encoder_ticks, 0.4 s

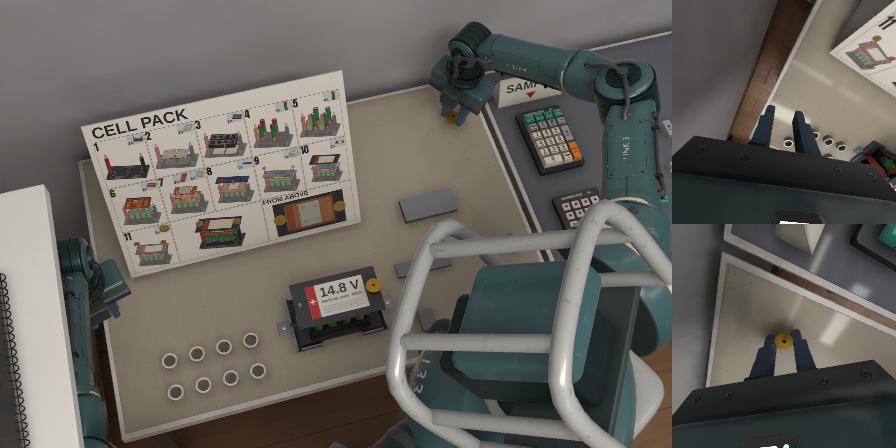R joints 78 57 -105 64 -84 64 88, 499 -465 826, -1 0 -100, -99 -15 1, 23. L joints 77 38 -84 68 81 -85 -162, 568 273 917, -1 0 -100, -20 -98 0, 26. Torso joints 434. Base. Camera 11 309 2144, 32 -31 -90, -67 -74 2
2932,2697,851,2778,1087,2781,3051,23,2929,2482,1094,2824,2975,1079,206,26,434,0,0,2048

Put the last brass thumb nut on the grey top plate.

2986,2740,849,2968,1025,2826,3046,18,2929,2481,1094,2824,2975,1079,206,26,434,0,0,2048
